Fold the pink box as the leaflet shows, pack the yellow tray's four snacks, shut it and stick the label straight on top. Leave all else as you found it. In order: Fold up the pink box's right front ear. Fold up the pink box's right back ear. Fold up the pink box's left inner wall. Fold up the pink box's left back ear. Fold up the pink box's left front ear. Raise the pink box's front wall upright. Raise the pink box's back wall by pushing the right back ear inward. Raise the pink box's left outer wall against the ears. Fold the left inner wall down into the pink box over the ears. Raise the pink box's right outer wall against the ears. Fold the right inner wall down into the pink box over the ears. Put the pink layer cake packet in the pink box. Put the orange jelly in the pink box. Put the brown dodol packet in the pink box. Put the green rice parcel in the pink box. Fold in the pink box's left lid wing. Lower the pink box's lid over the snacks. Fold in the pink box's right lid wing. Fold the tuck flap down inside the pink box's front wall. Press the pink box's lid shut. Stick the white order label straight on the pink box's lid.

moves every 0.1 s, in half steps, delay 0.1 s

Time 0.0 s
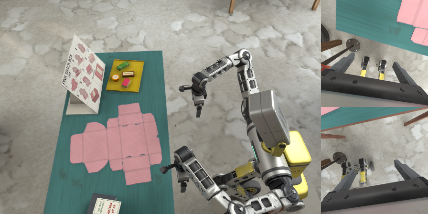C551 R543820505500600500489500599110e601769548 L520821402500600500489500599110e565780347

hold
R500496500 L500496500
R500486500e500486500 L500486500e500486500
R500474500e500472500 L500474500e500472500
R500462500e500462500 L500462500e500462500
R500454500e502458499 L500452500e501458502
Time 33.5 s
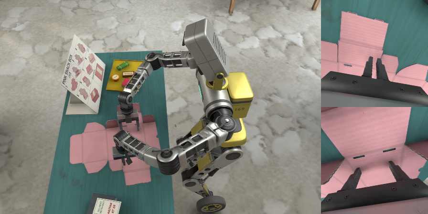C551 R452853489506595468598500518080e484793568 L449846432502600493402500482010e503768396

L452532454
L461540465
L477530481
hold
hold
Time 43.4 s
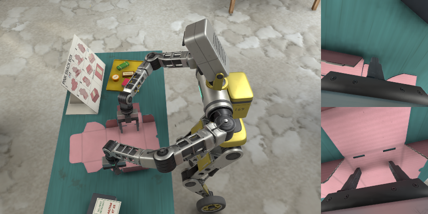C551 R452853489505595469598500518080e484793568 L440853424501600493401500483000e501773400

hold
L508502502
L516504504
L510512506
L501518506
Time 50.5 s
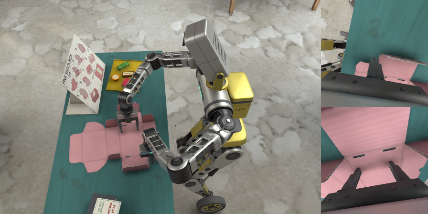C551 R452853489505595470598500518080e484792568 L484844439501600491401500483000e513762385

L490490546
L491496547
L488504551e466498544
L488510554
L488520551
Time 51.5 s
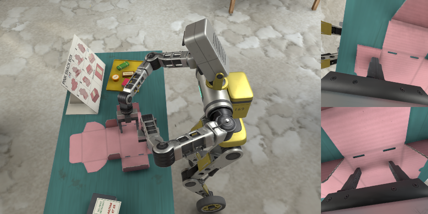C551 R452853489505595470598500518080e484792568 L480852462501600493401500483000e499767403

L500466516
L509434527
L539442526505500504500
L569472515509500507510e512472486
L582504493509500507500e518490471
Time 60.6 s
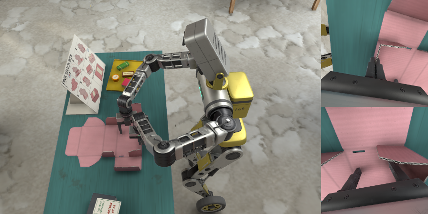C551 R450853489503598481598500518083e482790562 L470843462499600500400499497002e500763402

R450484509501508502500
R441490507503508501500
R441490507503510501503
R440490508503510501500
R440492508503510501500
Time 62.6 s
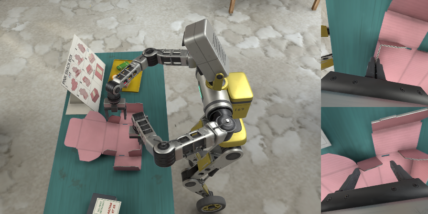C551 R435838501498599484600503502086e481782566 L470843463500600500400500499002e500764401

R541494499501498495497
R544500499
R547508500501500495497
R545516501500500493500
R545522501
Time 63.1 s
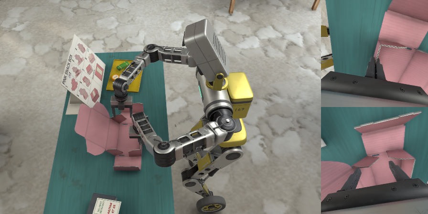C551 R445834501496599484600504503081e483781572 L470843463499600500400499499002e500764401

R540528502
R535534500
R522538501
R510538501
R504538502
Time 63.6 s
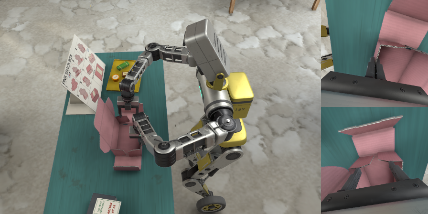C551 R451835501496599483600505503080e484782575 L470843463499600500400499499002e500764401

hold
hold
hold
R511536503503500489489e502510499
R521536504e503506505
R518534503
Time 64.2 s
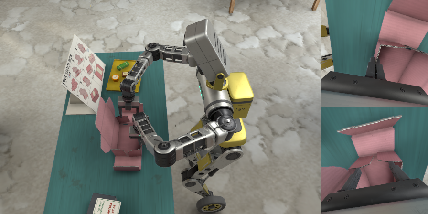C551 R452836501495599484600506502080e484781576 L470843463499600500400499499002e500764401

R517534501500498488500
hold
hold
hold
hold
R504530500502500496496 L499512498499494498516
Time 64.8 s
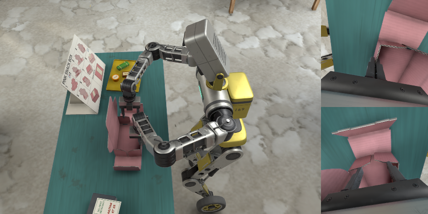C551 R454836501498599483600502503069e484781576 L470843463499600500400499499002e500764401

R507530500 L499502498
L499494498e499488505
L498480501
L498456501
L498438497500502500518
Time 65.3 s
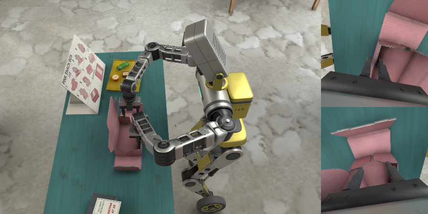C551 R454836501499599484600501503064e484781576 L470840462500600500400500497018e501760401

L491440485500522500500
L483456471500546500523
L478476462500560500500
L477490458503566501522
L476498456503568501500
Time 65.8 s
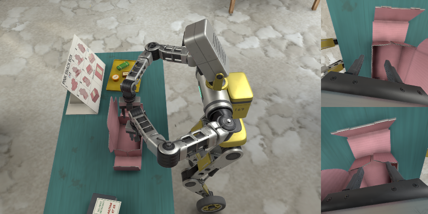C551 R454836501499599484600501503064e484781576 L466827455499600501407499537081e505757395

L475498454501568502520
L474498457501568502500e516504479
L472498456504568502509e516506479
L467498457507568503500e516510479
L463500457510568506500e516516479
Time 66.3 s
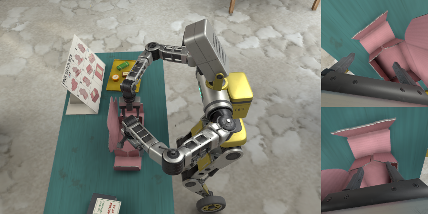C551 R454836501499599484600501503064e484781576 L459826443499600506447494585110e510760389

L458500457516568507500e511518484
L456506461517564506500
L461528477515554505500
L471554494508540505500
L484574512499522503500
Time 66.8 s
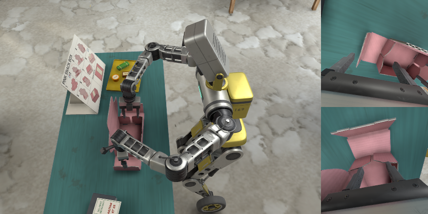C551 R454836501499599484600501503064e484781576 L450832435500598519497481598110e510767387

L495584524489508502500
L499588526479502501500
L499582522477500500500
L497552511
L499518503496500500500
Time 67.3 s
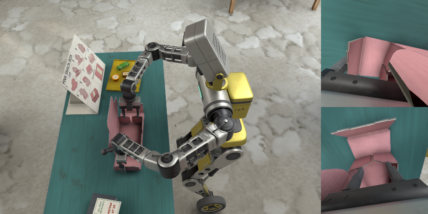C551 R454836501500599484600501503064e484781576 L449851440500600506500494600110e503774396

hold
hold
L497510502
L496516505
L499512514
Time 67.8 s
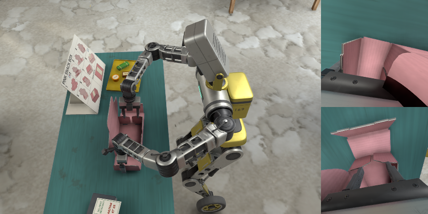C551 R454836501500599484600501503064e484781576 L449853441500600505501495600110e503775396

L498504520
L499500517
L499496510
L500480512
L499464514
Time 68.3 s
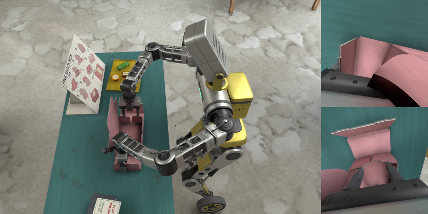C551 R454836501500599484600501503064e484781576 L449853442500600504500496600110e502774398

L498452524
L498456524
L500508496e502496496
L499564463e509524488
L499560475
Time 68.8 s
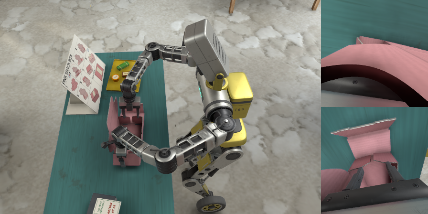C551 R454836501500599484600501503064e484781576 L449848443500600504501496600110e503773397

L500520507
L499480522
L500460519501500502500
L498444524510498506500
L498440536521498511500
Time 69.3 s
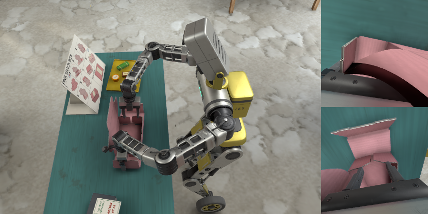C551 R454836501499599484600501503064e484780576 L449847444499600506501494600110e503771396

L498442540537496522500
L499448542549494531495
L501458530554488533500
L500466519554484533493
L499474510551482530500
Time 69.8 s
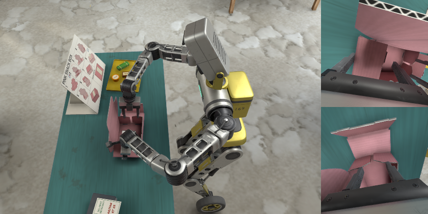C551 R454836501499599484600501503064e484780576 L449833452474587541500457590100e518774380

L499482510544484527500
L500488512531484521500
L499494514516488516472
L499508505505494509500
L499518494499498503500e502498496
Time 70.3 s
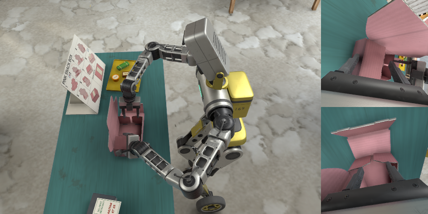C551 R454836502499599484600501503064e484780576 L449829455450565558501434575073e527778374

L499518494
L498508497499500498500
hold
hold
hold
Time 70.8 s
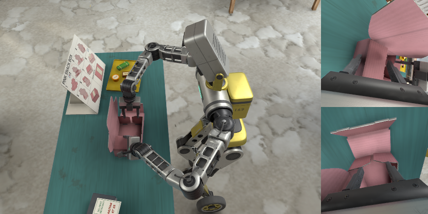C551 R454836501499599484600501503064e484781576 L449831454450565557500434576072e527778374

hold
hold
L497504502
hold
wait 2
L499508498488500500483
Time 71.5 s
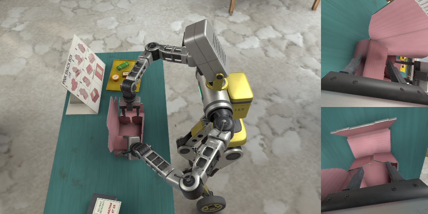C551 R454836501499599484600501503064e484781576 L449832454450566556500435576072e527778374

L498520497477500500484
L498546501469500500500
L498566504465500500492
L499554503462500499500
L499528503462500499494
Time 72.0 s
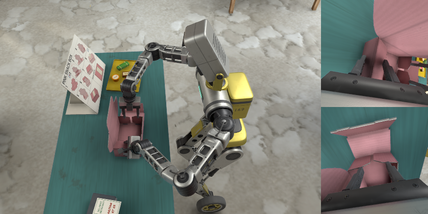C551 R454836501499599484600501503064e484781576 L449842454450579536500459591049e519779379

L497518499462500499500
L498516501465500500493
L499518498467500499500
L500518500468500498497
L499524498474500499500
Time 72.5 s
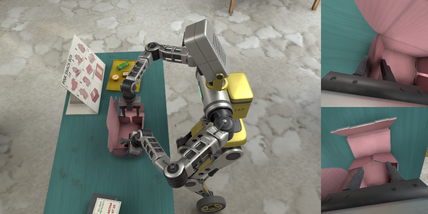C551 R454836501499599484600501503064e484781576 L449846453450586508500491600034e510777388

L499526498481500500490
L500522493489500497500
L501520495498502497490
L500518488501500497490
L500516488499500498492
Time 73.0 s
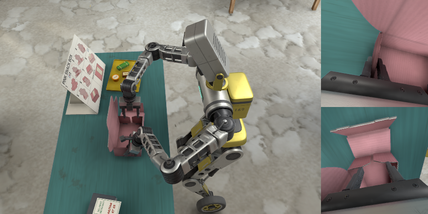C551 R454836501499599484600501503064e484781576 L449848451449586501501499600015e508778390

L500514488498498497492
hold
L501514495499498498500
hold
hold
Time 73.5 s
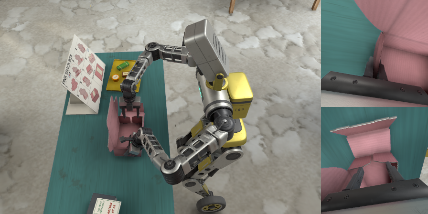C551 R454836501500599484600501503064e484781576 L449848450449586501501500600008e508778389

R497502499500500500500 L497502499500500500504
hold
L497500499500500500497
hold
hold
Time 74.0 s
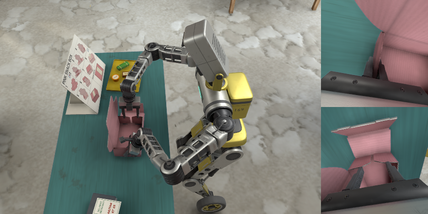C551 R454836501500599484600501503065e484781576 L449848450449586501502500600010e509778389

R503516501 L502506499500498500500
R507528500501500497500 L504512495501496497500
R508530502 L502524496
L502540496
L502550496
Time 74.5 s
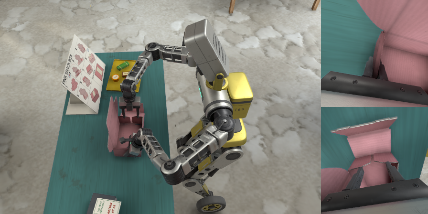C551 R454836501499599483600501503064e484782576 L449850450449586501500499600010e508779390

L503552498
L502552496
R505530501
hold
hold
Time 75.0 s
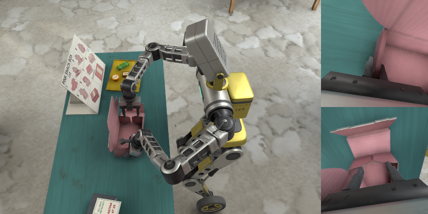C551 R454836501500599483600501503064e484782576 L449852450452588500500500600010e508779390

hold
hold
R505526501 L499540498499500505497
R505504501 L498528497
R504480502502496499511 L499514498
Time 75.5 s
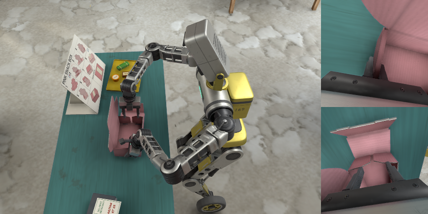C551 R455836502501599484600500503064e484782576 L449852450452588500500500600009e508779390

R500460507501480502500 L498512497
R495452515501460506514
R492468518502446508500
R493484520504438507511 L499512498
R493492523504436507500e502486508
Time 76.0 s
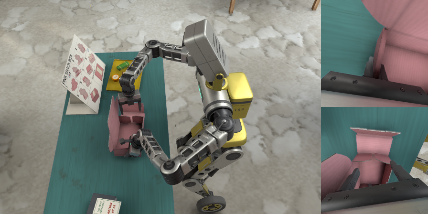C551 R454828505502599487592504540100e484778578 L449851450452588500500500600009e508779390

R493494523502436508508e504488511
R491496524501436509500e507496516
R492498526499434510500e510500520
R493500527494436510500e513502525
R490502527493436511500e516500530
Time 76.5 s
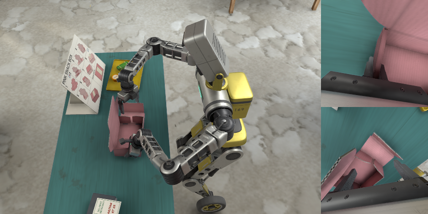C551 R452826512501599487552511585108e487776582 L449851450452587500500500600009e508779390

R490504529491436512500
R490510527491438512500
R493532511493452509500
R494558494497466507500
R496576481505482504500
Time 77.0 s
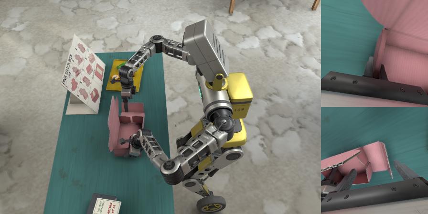C551 R450835516500598481503519598108e490780588 L449851450452587500500500600009e508779390

R497582476512494500500
R497582476518500499500
R499578482522502498500
R500550488516500500500e486508464
R500518496505500501500
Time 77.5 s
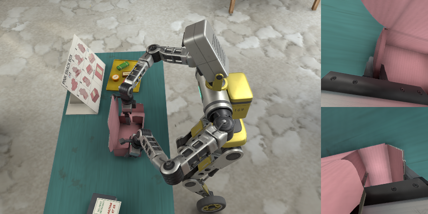C551 R450852511501600495502505600108e485787576 L449851450452588500500500600009e508779390

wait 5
R500500500
hold
hold
hold
R497508499
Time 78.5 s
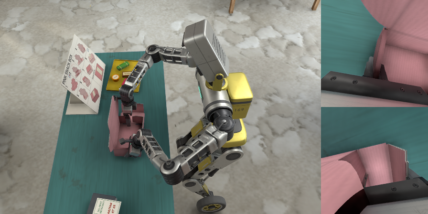C551 R450852512500600495503505600108e485786576 L449851450452587500500500600009e508779390

R495514496
R497512488
R498504480
R500500484
R499494487
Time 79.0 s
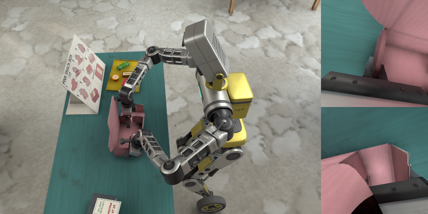C551 R450853510500600496503504600109e485787574 L450851450452588500500500600009e508779390

R501480486
R501464483
R502452476
R501456474
R502508503
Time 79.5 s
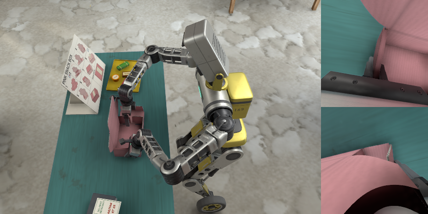C551 R449844507500600496503504600108e483784573 L450851450452588500500500600009e508779390

R503562536
R503560524
R499518491
R498480478
R498460480498500501500e492478491
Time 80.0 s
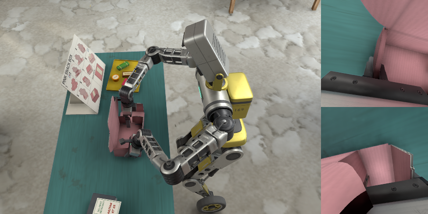C551 R450852510500600495503505600108e485787575 L450851450452588500500500600009e508779390

R498444473490500506500e498476504
R499436463479500512500e503480517
R499440459465504523500e516490542
R499446459454508532497
R499456470447512536500
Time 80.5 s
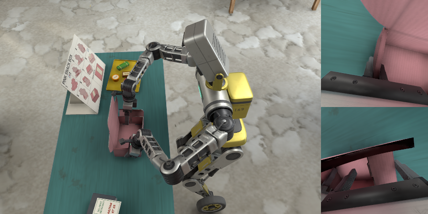C551 R449836501483595473503528596106e488784582 L450852450452588500500500600009e508779390

R499464482444514535495
R501474490449518532500
R501480490456518528500
R501488486471514522500
R499494487484512516472
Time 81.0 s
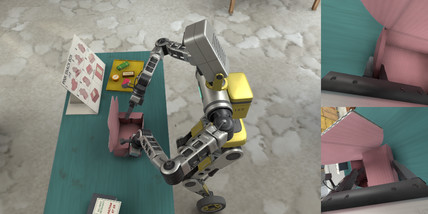C551 R450829498452567443502566576085e500791597 L450851450452588500500500600009e508779390

R500506496495508508500
R499516505501502502500
R499518505
hold
hold
